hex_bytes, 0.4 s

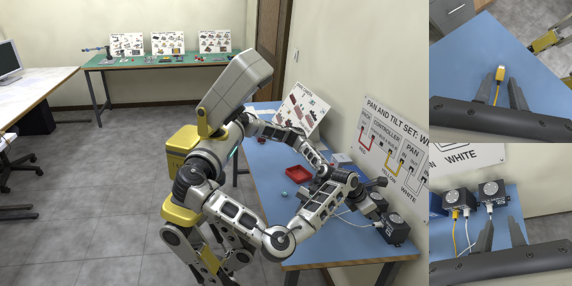R 514 681 669, 64 76 8, 13 0 -99, 28. L 311 794 746, -47 79 -38, -62 0 78, 29. Base. Camera 1627, -1 51 86, 100 2 0

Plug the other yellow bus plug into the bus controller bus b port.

800800800800800800BF17FF7FA8E4800800800BCB800800800
